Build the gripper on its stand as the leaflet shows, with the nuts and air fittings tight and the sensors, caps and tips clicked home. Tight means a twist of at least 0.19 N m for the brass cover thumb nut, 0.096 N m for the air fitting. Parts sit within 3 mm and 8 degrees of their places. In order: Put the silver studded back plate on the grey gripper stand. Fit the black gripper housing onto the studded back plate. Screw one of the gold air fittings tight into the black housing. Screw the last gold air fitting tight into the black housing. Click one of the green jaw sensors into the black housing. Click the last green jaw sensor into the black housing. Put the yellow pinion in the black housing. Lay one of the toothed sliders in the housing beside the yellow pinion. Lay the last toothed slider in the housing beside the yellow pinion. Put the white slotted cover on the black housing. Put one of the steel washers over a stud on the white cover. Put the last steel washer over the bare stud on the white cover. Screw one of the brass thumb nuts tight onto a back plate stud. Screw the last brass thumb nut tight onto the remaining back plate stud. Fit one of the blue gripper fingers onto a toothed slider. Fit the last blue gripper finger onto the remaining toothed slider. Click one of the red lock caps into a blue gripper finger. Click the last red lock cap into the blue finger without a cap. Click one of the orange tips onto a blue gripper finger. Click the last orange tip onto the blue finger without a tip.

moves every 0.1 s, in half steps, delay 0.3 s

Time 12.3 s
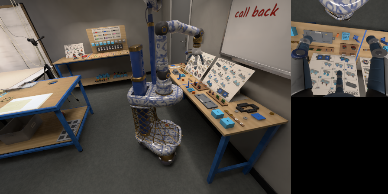C532 R600599519500600499525501597142t500418647i571541647m429541647e525520492

hold
B499501500
B498505500
B496509500
B494514500
B493518500
B491522500
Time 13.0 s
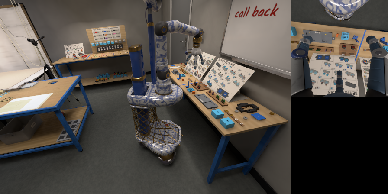C532 R600599521500600499525501597142t500418647i571541647m429541647e525520493

B489526500
B487530499
B486533499
B485536500
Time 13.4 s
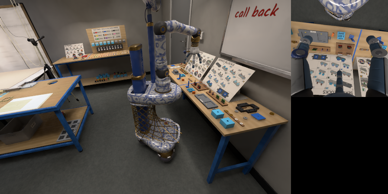C532 R599599530500600499525501597142t500418647i571541647m429541647e524520501

B484538500
B483540499
B482541499
B482542500
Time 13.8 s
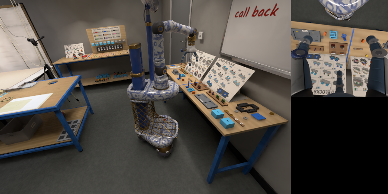C532 R596599546500600499525501597142t500418647i571541647m429541647e521520517

B482542500
B482541500
B483540500
B483540499
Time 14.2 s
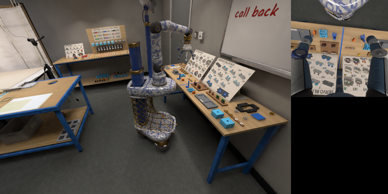C532 R593599566500600499525501597142t500418647i571541647m429541647e518520536

B484538499
B485535500
B486532500
B488529500
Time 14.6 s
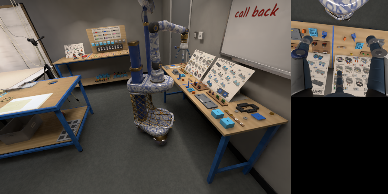C532 R591599585500600499525501597142t500418647i571541647m429541647e516520555

B489526500
B491522499
B493518499
B494513500
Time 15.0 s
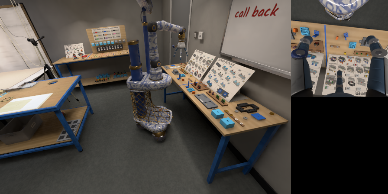C532 R588599599500600499525501597142t500418647i571541647m429541647e513520571

B496508500
B498504500
hold
hold
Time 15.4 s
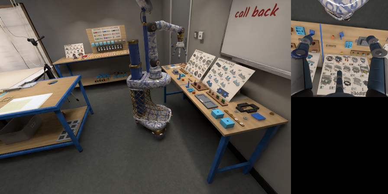C532 R587599607500600499525501597142t500418647i571541647m429541647e512520579

R496508517t500502500i499499500m501499500
R494516536t500507500i494497500m506497500
R489526558500502500500t500512500i490494500m510494500
R486534572t500511500i490495500m510495500
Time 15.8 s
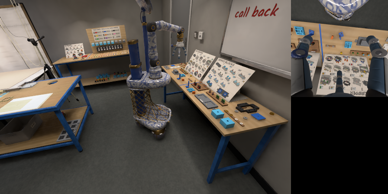C532 R587599608500600499525501597142t500418647i571541647m429541647e512520581

R485536579500502500500t500508499i491495499m509495499
R485536582t500506500i491495500m509495500
R485538582503502501500t500505500i491494500m509494500
R486538581t500506500i490494500m510494500
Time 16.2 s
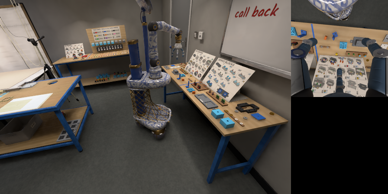C532 R585606622500600498526502596122t500431647i560535647m440535647e515520584

R485536582502502499500t500507500i490494500m510494500
R485536582502502499500t500508500i490494500m510494500
R485536582503502501500t500508500i490494500m510494500
R485536582503502501500t500508500i490494500m510494500
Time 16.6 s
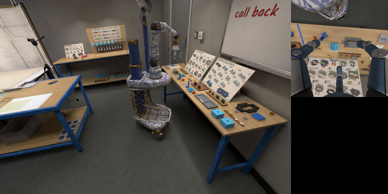C532 R582614640499600498528502596100t500438647i548528647m452528647e522520592

R485536582t500508500i489494500m511494500
R485536582502502499500t500508500i489494500m511494500
R486538581502504499500t500511500i489494500m511494500
R486538581t500512500i489494500m511494500e519524561
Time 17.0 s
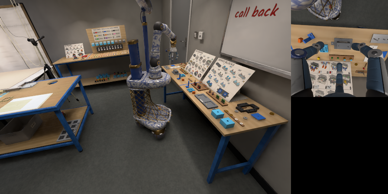C532 R579622658499600498529502596075t500448647i537521647m463521647e529523602

R487536583504502500500t500512500i489494500m511494500
R486536584t500512500i495497500m505497500
R485536582502502499500t500512500i495497500m505497500
R485536582t500512500
